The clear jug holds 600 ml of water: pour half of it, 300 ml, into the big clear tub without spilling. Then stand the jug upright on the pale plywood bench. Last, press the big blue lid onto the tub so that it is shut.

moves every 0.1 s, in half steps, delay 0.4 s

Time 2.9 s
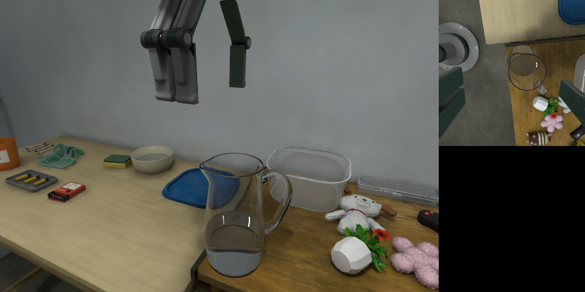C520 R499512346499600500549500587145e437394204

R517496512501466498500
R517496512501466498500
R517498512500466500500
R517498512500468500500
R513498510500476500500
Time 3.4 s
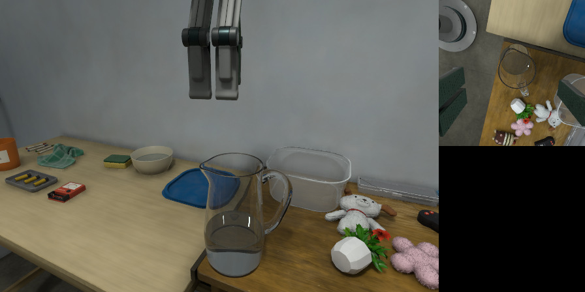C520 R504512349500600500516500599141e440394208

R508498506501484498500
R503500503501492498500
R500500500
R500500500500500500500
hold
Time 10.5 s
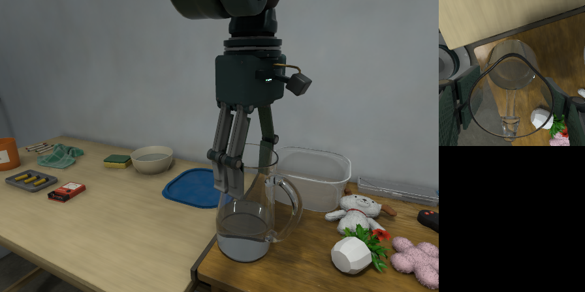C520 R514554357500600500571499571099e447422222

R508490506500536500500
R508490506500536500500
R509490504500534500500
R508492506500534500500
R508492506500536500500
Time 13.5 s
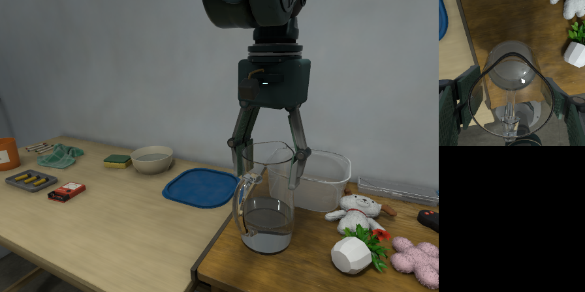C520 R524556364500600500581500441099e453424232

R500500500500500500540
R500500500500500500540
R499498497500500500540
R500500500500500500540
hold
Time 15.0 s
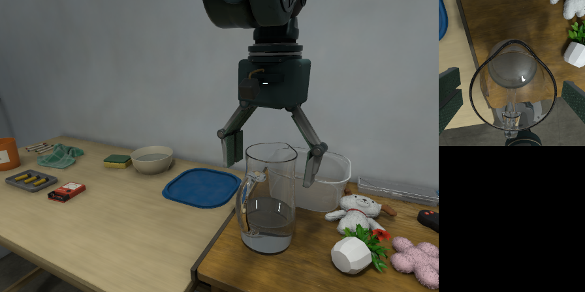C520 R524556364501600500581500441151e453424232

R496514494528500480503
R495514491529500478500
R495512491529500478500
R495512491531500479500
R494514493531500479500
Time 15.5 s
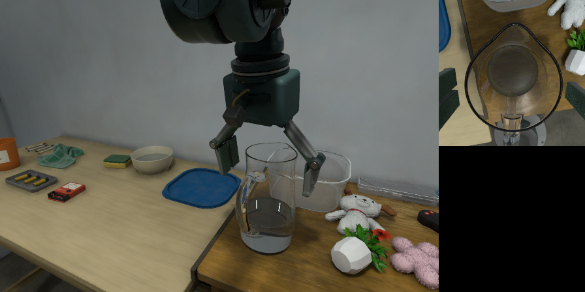C520 R523560362513597518580500441162e447422221

R496514494530500480500
R499514497530502480500
R501516498529502482500
R500516500531500483500
R501518503530502485500
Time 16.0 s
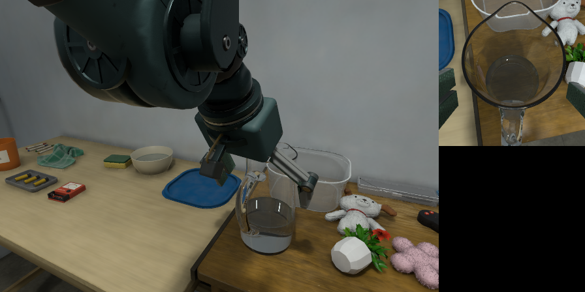C520 R522564360532584544580500440162e439420206

R502518501530502485500
R502516501530502485500
R502516501529502484500
R501516503526502485500
R502514501523502488500
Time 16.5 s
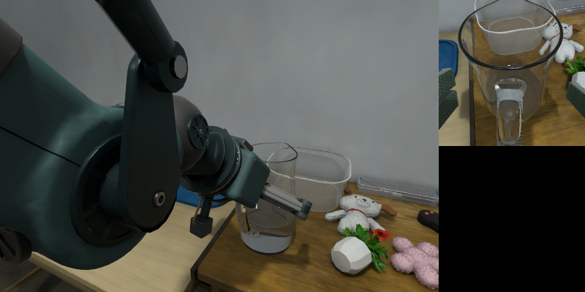C520 R522568360546561565579505439162e438420205

R500510500517500492500
R501506503511500494500
R502504501
hold
hold
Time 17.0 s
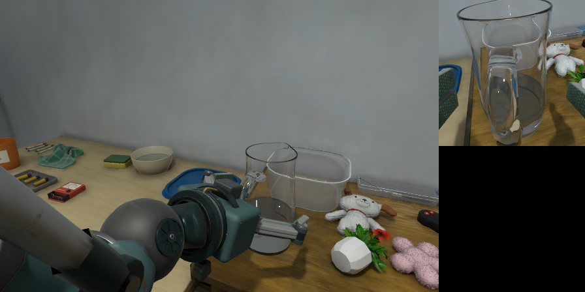C520 R522572360553534577580510441162e447422224

hold
R503500503
R506502507
R510504513
R514506517500502500500
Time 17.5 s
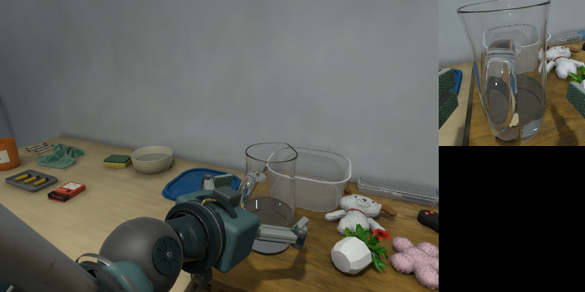C520 R522573361554530578580511441162e449424230

R517508521
R515506520
R512504514
R507502509
hold
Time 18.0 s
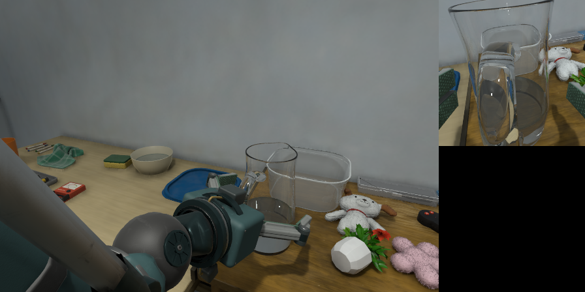C520 R525574364555531578579511440162e451424233

hold
R500500500
hold
R500500500500502500460
R500500500500502500460
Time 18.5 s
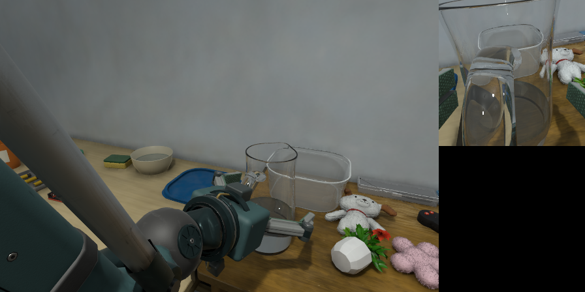C520 R527575367555531578579511440162e453426237

R500500500500500500460
hold
R500500500500500500460
R500500500500500500460
R500500500500500500460
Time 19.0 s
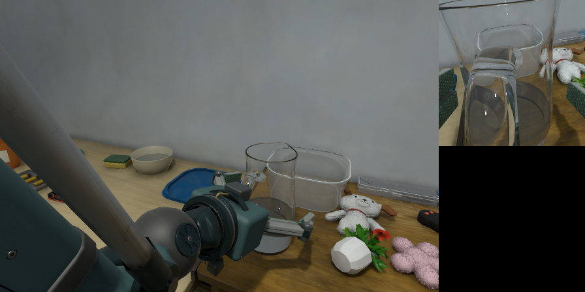C520 R527575367555531577579511439162e453426237

R500500500500500500460
R500500500500500500460
R500500500500500500490
R500500500500500500490
R500500500500500500490
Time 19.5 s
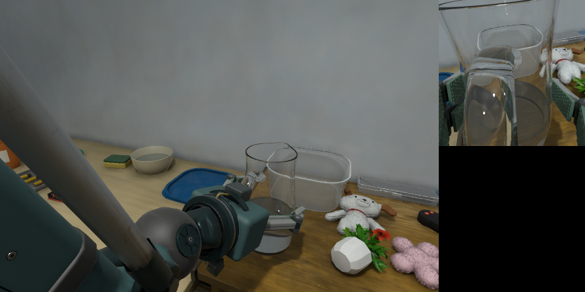C520 R527575367555531578579511440114e453426237

hold
hold
hold
hold
hold
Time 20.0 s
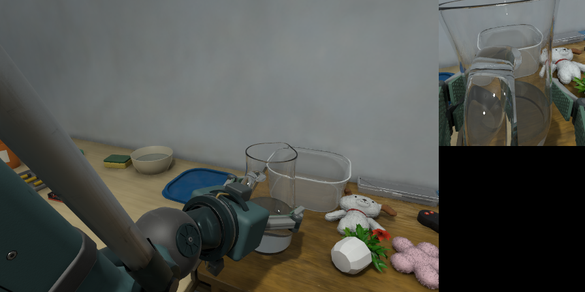C520 R527575367555531578579511440114e453426237

R500494500
R500486500
R500474500497500501500
R501468503494500504500
R507470509490500509500
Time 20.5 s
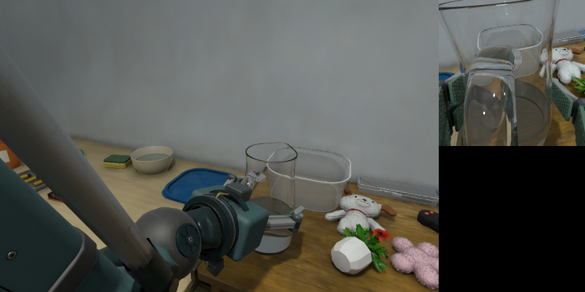C520 R527575367555531578579511440114e453426237

R510468513486498512500
R513474514483498514500
R513480516480500515500
R517486521478500515500
R515484520478500515500
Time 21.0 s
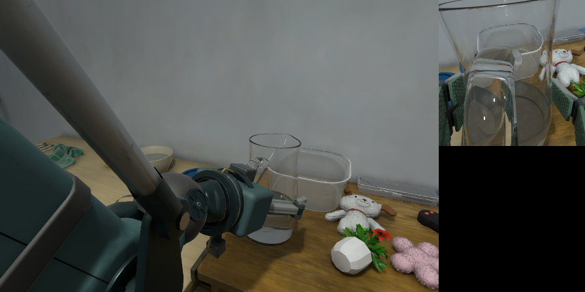C520 R529569369553539575578510439114e448423227

R515484520479500517500
R514484519479500517500
R515484520480500515500
R515486520480500515500
R516486518478500515500
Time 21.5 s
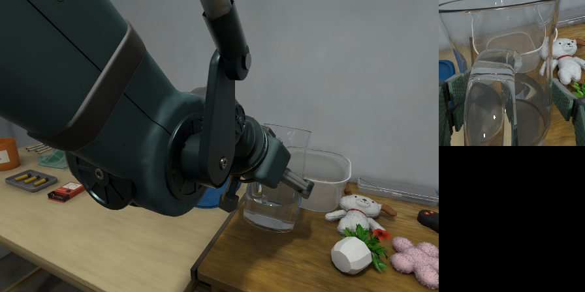C520 R533566374544564563577509437114e444421217

R513486516479500517500
R508488512480500515500
R506490507484500513500
R502492501484500511500
R499494497484500511500
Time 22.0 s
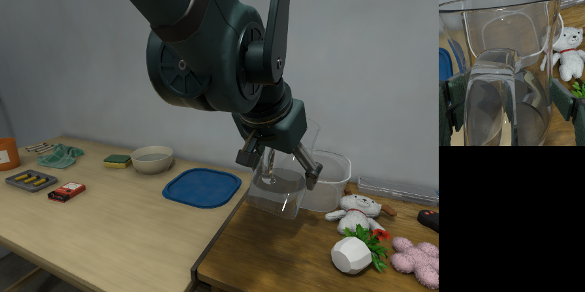C520 R537563380531583547576508435114e448422222

R497494497484500511500
R497496497484500511500
R497496497484500513500
R498494495484502513500
R500494496486502512500
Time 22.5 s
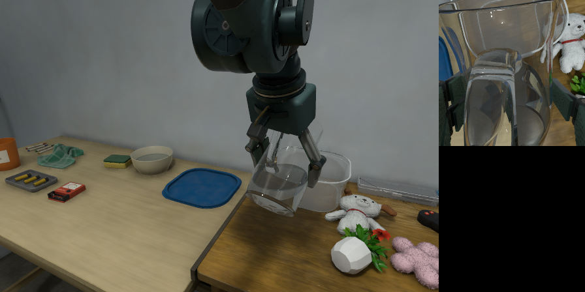C520 R538563381520592532575506434114e453424231

R497494497487500510500
R499494497491500507500
R499494497494500504500
R499492497497500503500
hold
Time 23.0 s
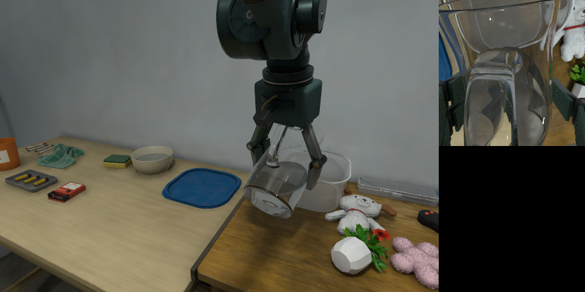C520 R538564380510598519574505433114e457427238

hold
hold
hold
hold
hold
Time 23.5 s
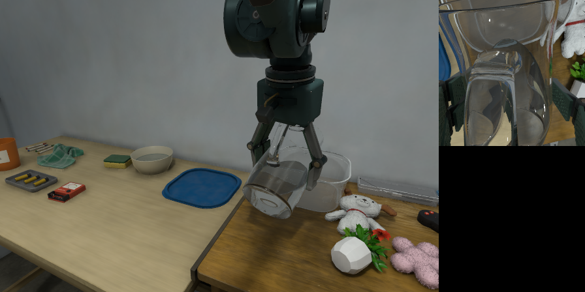C520 R538564380508599515574505433114e459428241

hold
hold
hold
hold
hold
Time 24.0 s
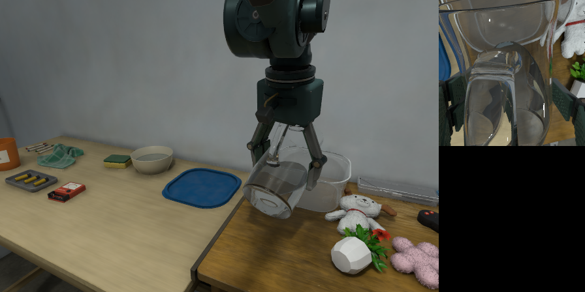C520 R538564380508599515574505433114e459428241

hold
R498488499491500507500
R500486500484500513500
R502486501483500514500
R502484501484500513500
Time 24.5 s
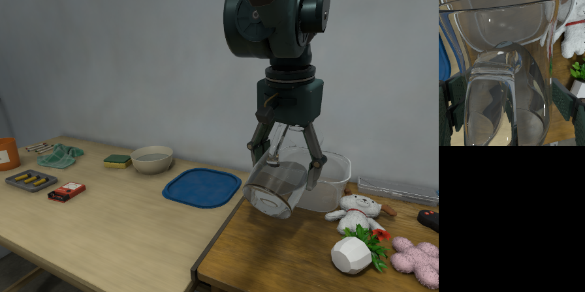C520 R538564380508599515574505433114e459428241

R501484503487500510500
R501486503488500508500
R500486500491500507500
R499488502491500507500
R501486503492500508500
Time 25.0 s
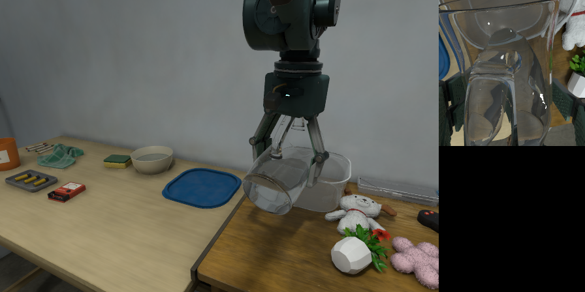C520 R538563380498600502574503432114e464431248

R503488503493500506500
R502488501493500506500
R502490501494500504500
R502490501494500504500
hold
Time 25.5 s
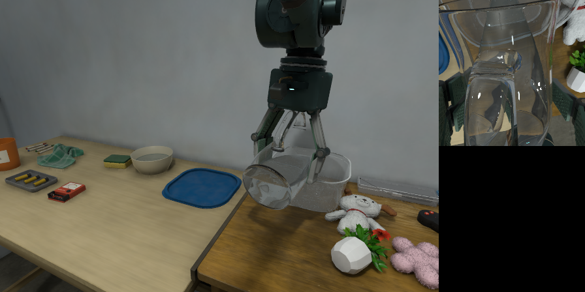C520 R538561381491599493574502432114e468434254

R500492500497500501500
hold
hold
hold
hold
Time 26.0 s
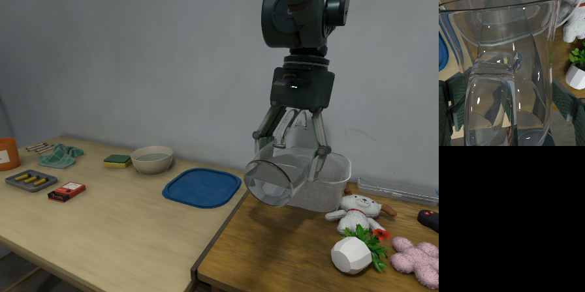C520 R538561381488599489573501432114e470436258

hold
hold
hold
hold
hold
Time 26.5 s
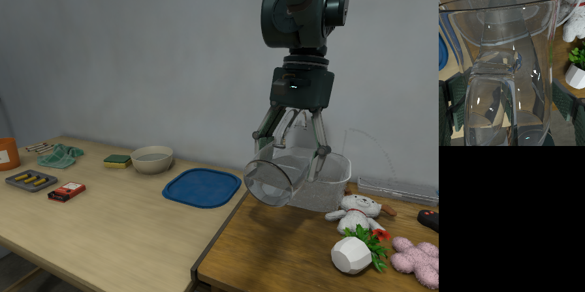C520 R538561381488599489573501432114e470436258

hold
hold
hold
hold
hold
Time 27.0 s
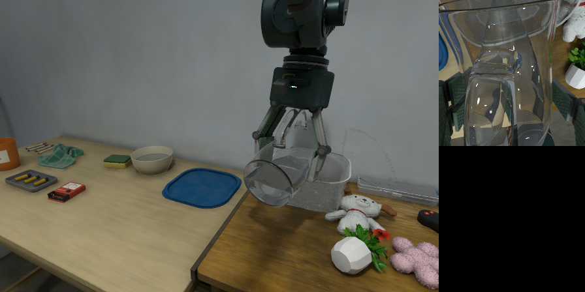C520 R538561381488599489573501432114e470436258

hold
hold
hold
hold
hold
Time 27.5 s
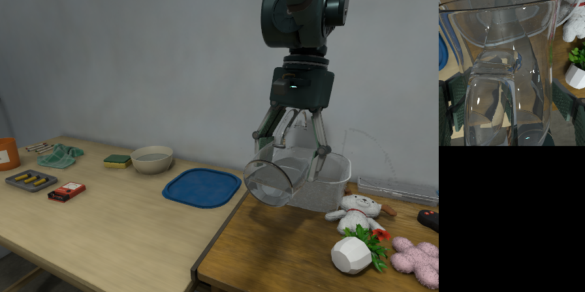C520 R538561381488599489573501432114e470436258

hold
hold
hold
hold
hold
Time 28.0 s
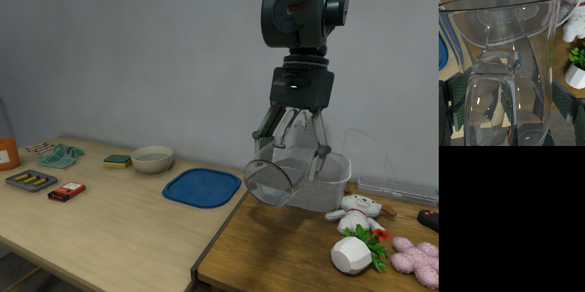C520 R538561381488599489573501432114e470436258

hold
R499494497505500498500
R497498497512500492500
R496500494519500486500
R496504494523500482500
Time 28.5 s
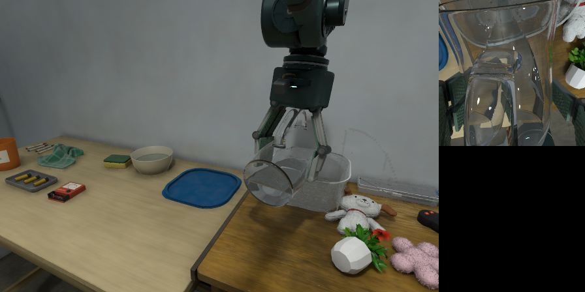C520 R538561381488599489573501432114e470436258

R496504494526500481500
R496504498526500481500
R500502500525500482500
R500498500522500485500
R501496498512500492500
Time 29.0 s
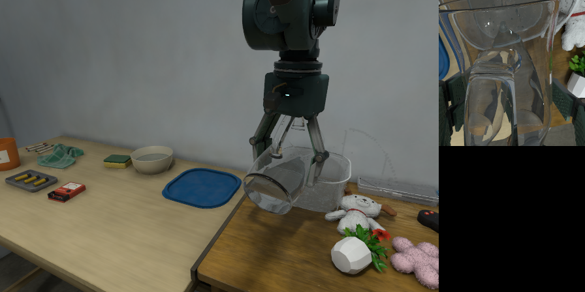C520 R538563380501600506574503432114e464431248

hold
hold
hold
hold
hold
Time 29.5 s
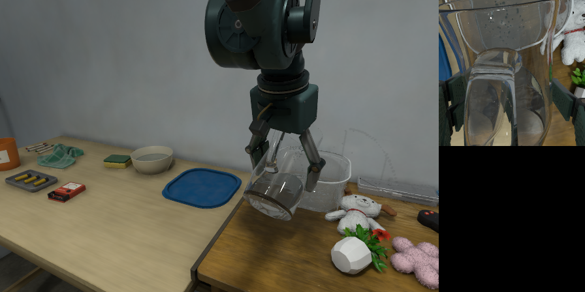C520 R538565380516595526574506433114e456426235

R499492497
hold
hold
R496492498503498499500
R493492495505498498500
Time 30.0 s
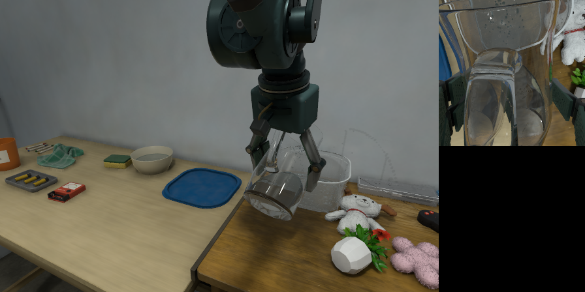C520 R538565380515596525574506433114e456426236

R491490492509500493500
R487490490513498490500
R480490485516496489500
R480490485520498489500
R478490486521498487500
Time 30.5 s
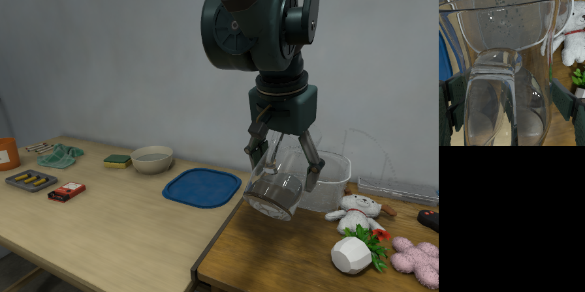C520 R537565380517594529575507434114e455425234

R479492484521496487500
R479492484521496487500
R479490484519496486500
R479490484519498486500
R480490485520498489500
